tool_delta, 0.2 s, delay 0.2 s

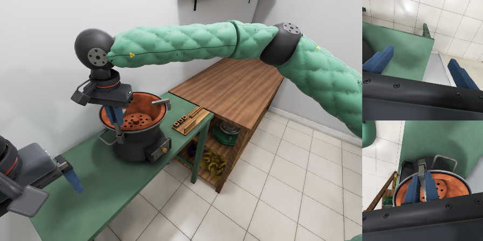R -179 339 375, 0 100 0, -99 0 12, 12. L -220 312 104, 0 100 0, -60 0 -80, 110. Base. Camera 595, 4 66 75, 100 -6 0

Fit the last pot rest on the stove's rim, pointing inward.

R498501506500500499488 L499500500 B500500500
